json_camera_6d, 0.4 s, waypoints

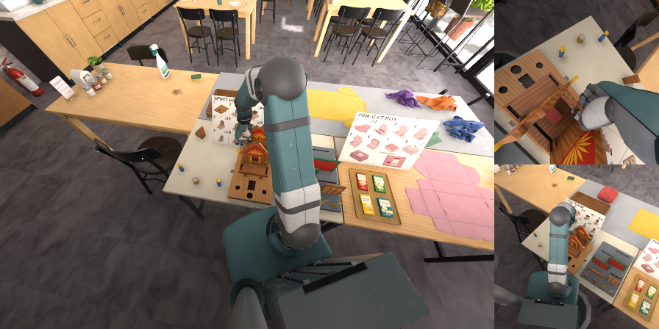R 19 -117 857, 60 45 67, -80 26 54, 1, tips 20 58 115, 22 73 99, 5 75 105. Base. Head -17 58. Camera 864, 0 -53 -85
{"arm": {"position": [0.019, -0.117, 0.857], "rotation": [-0.067, 0.854, -0.516, -0.800, 0.263, 0.540], "gripper": 0.001, "thumb": [0.020, 0.058, 0.115], "index": [0.022, 0.073, 0.099], "middle": [0.005, 0.075, 0.105]}, "base": [0.000, 0.000, 0.000], "head": [-0.296, 1.012]}

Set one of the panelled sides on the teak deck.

{"arm": {"position": [0.018, -0.105, 0.877], "rotation": [-0.067, 0.855, -0.515, -0.801, 0.262, 0.539], "gripper": 0.000, "thumb": [0.023, 0.076, 0.101], "index": [0.022, 0.070, 0.099], "middle": [0.005, 0.072, 0.105]}, "base": [0.000, 0.000, 0.000], "head": [-0.297, 1.012]}
